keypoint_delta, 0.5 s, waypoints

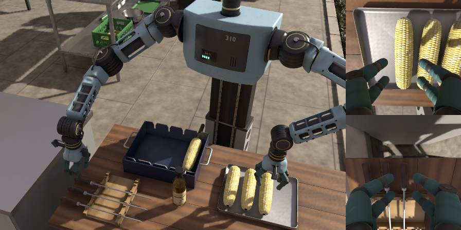R -373 965 846, -6 100 2, 29 0 96, 32, tips 18 -24 131, 19 24 131, -19 24 131, -19 -24 131. L 355 968 784, 0 100 -1, -96 0 28, 52, tips 19 34 131, 19 -34 131, -19 -34 131, -19 34 131. Base. Camera 1068, 0 64 77, 100 1 0

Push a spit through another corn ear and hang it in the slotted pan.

R508537498499500496503500505i500500500m500500500r500500500 L500539499505500499496500501t500500500i500500500m500500500r500500500 B500500500
